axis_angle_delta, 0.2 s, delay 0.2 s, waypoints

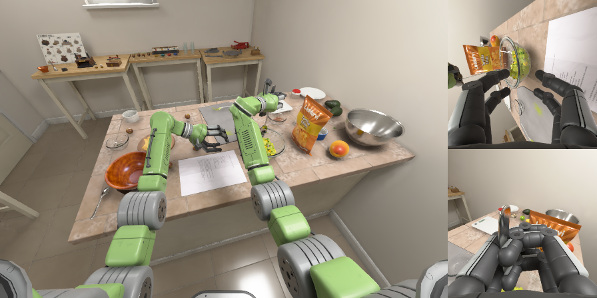R 790 -246 290, 66 -73 -18, -72 -68 13, 0, tips 20 26 116, 18 -12 77, -18 -14 78, -18 19 114. L 658 11 150, 18 -83 -53, -11 52 -85, 42, tips 19 29 147, 18 -29 147, -18 -29 147, -18 29 147. Base. Head 0 45. Camera 117 1 647, 71 0 -71, 0 -100 0

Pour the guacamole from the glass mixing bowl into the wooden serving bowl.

right position: 2.6 -0.1 -0.5; rotation: -0.10 -0.99 0.00 5.0; thumb: -0.1 0.6 -1.0; index: 0.0 -0.4 0.4; middle: 0.0 -0.3 0.0; ring: 0.0 0.6 -1.2
left position: 0.0 0.0 0.0; rotation: 0.23 -0.40 0.89 0.2; gripper: 4.2; thumb: 0.0 -0.1 0.0; index: 0.0 0.0 0.0; middle: 0.0 0.0 0.0; ring: 0.0 0.0 0.0
base: 0.0 0.0 0.0
head: 0.4 -0.1
